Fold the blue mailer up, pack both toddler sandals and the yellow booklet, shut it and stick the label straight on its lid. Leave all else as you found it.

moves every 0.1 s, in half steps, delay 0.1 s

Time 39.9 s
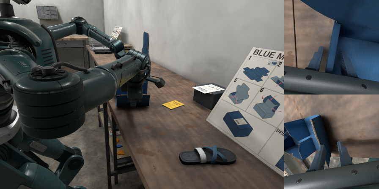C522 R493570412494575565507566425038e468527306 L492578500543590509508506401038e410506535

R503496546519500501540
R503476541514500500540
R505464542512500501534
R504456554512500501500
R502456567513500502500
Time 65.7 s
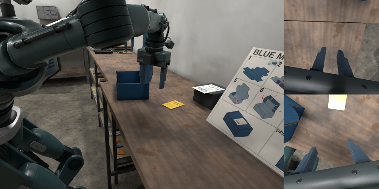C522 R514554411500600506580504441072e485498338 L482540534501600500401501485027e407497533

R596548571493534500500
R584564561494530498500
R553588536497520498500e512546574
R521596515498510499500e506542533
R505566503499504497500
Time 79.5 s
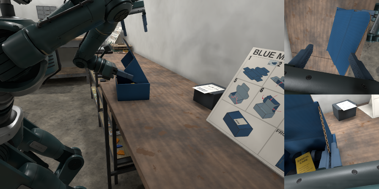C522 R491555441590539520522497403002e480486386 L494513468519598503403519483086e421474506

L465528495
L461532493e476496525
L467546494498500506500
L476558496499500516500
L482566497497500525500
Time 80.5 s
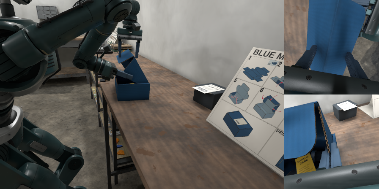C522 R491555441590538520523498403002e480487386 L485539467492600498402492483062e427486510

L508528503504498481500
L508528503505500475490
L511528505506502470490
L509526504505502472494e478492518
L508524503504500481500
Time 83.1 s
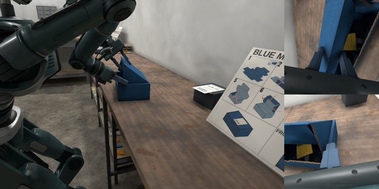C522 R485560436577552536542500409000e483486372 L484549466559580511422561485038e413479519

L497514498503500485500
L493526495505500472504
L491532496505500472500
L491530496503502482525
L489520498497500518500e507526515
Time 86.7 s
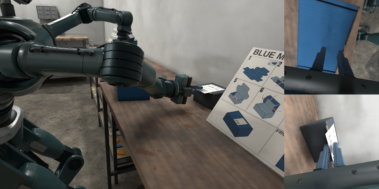C522 R564563428588515544514401506005e490520342 L483549464501600500401501484028e426490514

R500502500499500502500 L537484499
R498484499497500505500 L532486500
R497464498495500511500 L527486499501500498500
R495454497495500511500 L522488500e507494483
R494456498496500509500 L517492500e506494485
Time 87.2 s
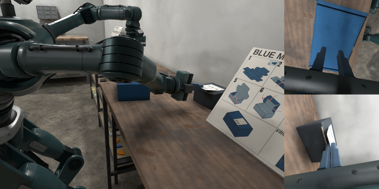C522 R564557428587520544519402508000e489513340 L492544464501600500401501485028e431490508

R498476499 L512496501
R500492500499500502500
hold
hold
R473466503
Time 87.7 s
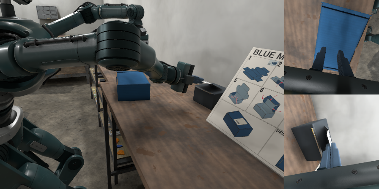C522 R564553428587524544522403510000e488510340 L494543464501600500401501485028e432490506

R443438509500502500500
R410448528500508500500e493456510 L498498499
R388482546498512499500e507470546
R378500557498516499500e516484572
R376502556498518499500e516488596
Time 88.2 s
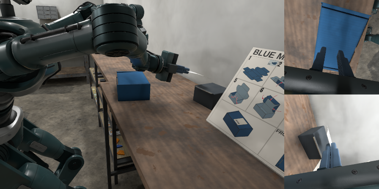C522 R542543434589524538522403509000e488502346 L494543464501600500401501484028e432489506

R375502557498520499500e514490614
R375500557501520498500e506498628
R375500557501520498500e497508639
R374502556501518498500e482510646
R375500557500516500500e459486647
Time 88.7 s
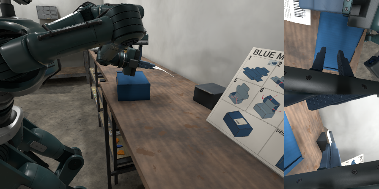C522 R508544449595523522522403505000e488501380 L494543464501600500401501484028e432489506

R378504557498512499500e433462646
R398522549e424462625
R410544545503496499500e426478604
R425550535503490495500e438500586
R457546509502492487500e459516559
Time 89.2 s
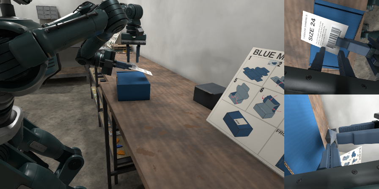C522 R486549460597523512523403504000e474495406 L492542464499600501401499486028e431489507

R492542502503496485500e481526535
R496534499504498488500e486528527 L500500500499500497500
R497518501503498492500 L500500500
hold
hold
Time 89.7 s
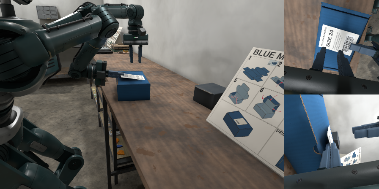C522 R480559461598512515512401502000e467500417 L494543464502600500401502485028e432490507

hold
L501530496
L503560492
R500498500 L502572494
R500496500500500500513 L498566499e508524506
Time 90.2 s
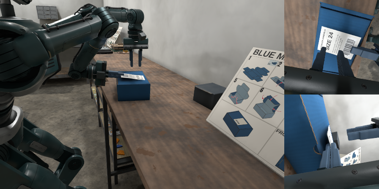C522 R480559461598512515512401502000e467500416 L495551463502600500401502485028e434494507

R500494500 L499552502e505516503
R500496500 L500536500
R489498498e491492506 L501522498
R476498496e480486515 L500516500
R460494494499490502500e480482511
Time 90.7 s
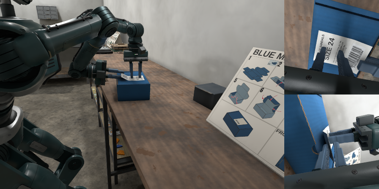C522 R479558461598512515512401502013e465498418 L494561462501600500401501485028e435497508

R458492490498484506500e491480499 L499510502
R473482472497488515500e513470470 L496498502
R495470451496498524540e524446444 L487486501
R510464436493506534540e526422416 L465482495
R514466434491508545540e523412392 L445490491
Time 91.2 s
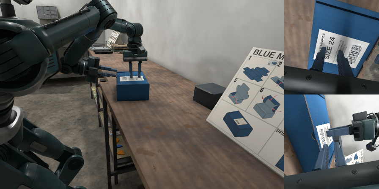C522 R472554454595523523522403505018e467491412 L493561463502600500401502485028e434496508

R513468436490508549540e527424373 L454506493
R513470439491508552540e532452362 L476516496499500502500
R515470440492506550534 L491518499
R515468440493506546500 L497516501
R511472449493504534500
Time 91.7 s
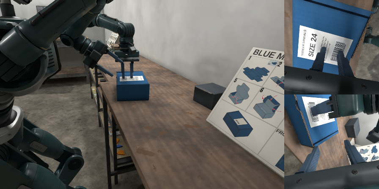C522 R476545437576563513563423511064e475475377 L484562461502600500401502485028e430495513

R509480462494502523500 L500510500
R506490480498502511500
hold
hold
hold
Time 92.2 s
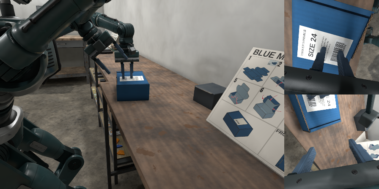C522 R477540429563577510576436512080e478476360 L484562461502600500401502485028e430495513

hold
hold
R504500501
hold
hold
hold
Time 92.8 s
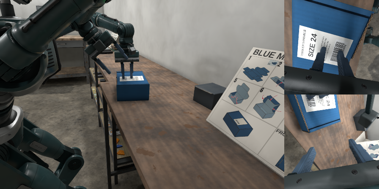C522 R478540429564577509576436512080e478476360 L484562461502600500401502485028e430495513

L499474502499500502540
L497438508499500502540
L491412528499500502540
R499500502 L480412550501500503538e460464523
L476416566e451466532
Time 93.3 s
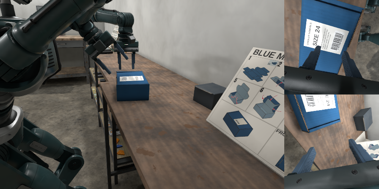C522 R478540429564577509576436512080e478476360 L482546467501600500401501485060e424489516

L473426571e449476535
L476440563499500502500e457484531
L481454548
L491474528
L498492511502500501500
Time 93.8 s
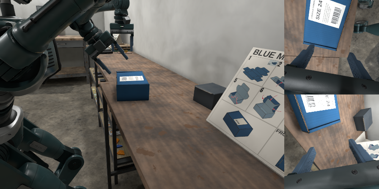C522 R478540429564577509576436512080e478476361 L476531481500600499401500485080e414485523

hold
L501502498
hold
hold
hold
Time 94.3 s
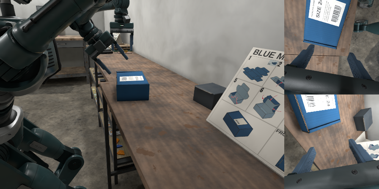C522 R478540429564577509576436512080e478476361 L476531481500600500401500485080e414485523

hold
hold
hold
hold
hold
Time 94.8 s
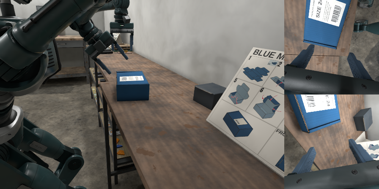C522 R478540429564577509576436512080e478476361 L476531481500600500401500485080e414485523

done
